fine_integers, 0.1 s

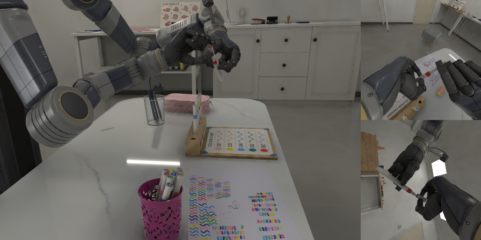R 512 57 312, 96 -28 -5, 24 70 67, 0, tips 18 35 106, 19 55 108, 6 45 63, -10 43 56, -22 41 51. L 511 99 252, -37 -67 -64, -91 38 13, 0, tips 18 -35 106, 19 -55 108, 7 -45 63, -10 -43 56, -22 -41 51. Base. Camera 550 -766 404, -16 93 -33, 99 15 -3
51194,5679,31184,7987,14277,3469,0,1827,3524,10571,1870,5473,10798,641,4502,6324,-1011,4255,5637,-2203,4143,5104,51132,9897,25249,13356,-18806,4692,0,1773,-3546,10585,1869,-5491,10796,659,-4505,6318,-1016,-4288,5638,-2188,-4136,5117,0,0,0

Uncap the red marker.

51185,5690,31186,7986,14278,3470,0,2077,5580,9369,2345,3549,9328,639,4429,6375,-1004,4255,5636,-2137,4149,5172,51117,9866,25265,13352,-18812,4689,0,2014,-5541,9336,2356,-3603,9310,659,-4465,6345,-1029,-4263,5634,-2146,-4099,5203,2,3,0
